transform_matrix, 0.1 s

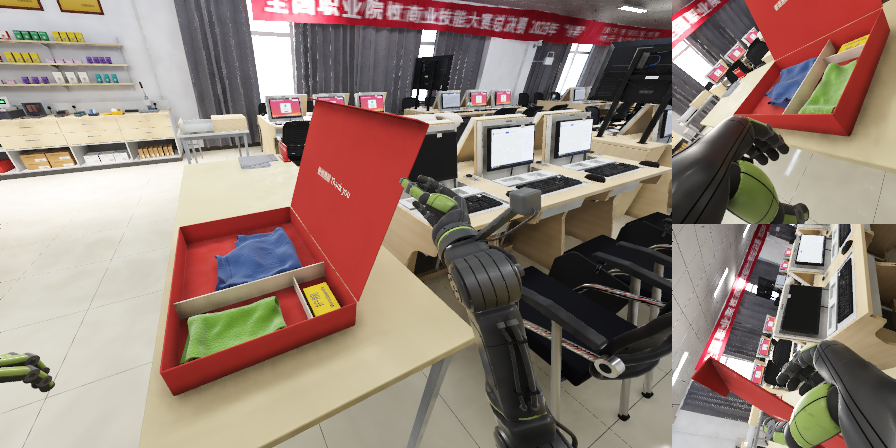R 541 -228 375, 83 47 29, 54 -81 -23, 40, tips 15 20 125, 21 74 125, 4 74 125, -13 75 121, -27 77 109. L 349 394 153, 24 -9 -97, -88 41 -26, 59, tips 15 -10 125, 21 -84 126, 4 -84 125, -12 -85 121, -27 -87 109. Base. Head -9 30. Camera 110 -12 550, 86 -13 -50, -15 -99 0
right matrix: -0.125 0.538 0.834 0.541 -0.343 -0.812 0.472 -0.228 0.931 -0.227 0.286 0.375; gripper: 0.040; thumb: 0.015 0.020 0.125; index: 0.021 0.074 0.125; middle: 0.004 0.074 0.125; ring: -0.013 0.075 0.121; little: -0.027 0.077 0.109
left matrix: -0.419 -0.876 0.241 0.349 -0.908 0.408 -0.094 0.394 -0.016 -0.258 -0.966 0.153; gripper: 0.059; thumb: 0.015 -0.010 0.125; index: 0.021 -0.084 0.126; middle: 0.004 -0.084 0.125; ring: -0.012 -0.085 0.121; little: -0.027 -0.087 0.109
base: 0.000 0.000 0.000
head: -0.151 0.521

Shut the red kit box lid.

right matrix: -0.123 0.534 0.836 0.547 -0.346 -0.813 0.468 -0.227 0.930 -0.231 0.285 0.375; gripper: 0.036; thumb: 0.015 0.024 0.125; index: 0.021 0.072 0.125; ring: -0.013 0.073 0.121; little: -0.027 0.075 0.109
left gripper: 0.060; thumb: 0.015 -0.009 0.125; index: 0.021 -0.083 0.126; ring: -0.012 -0.086 0.121; little: -0.027 -0.088 0.109
head: -0.152 0.524
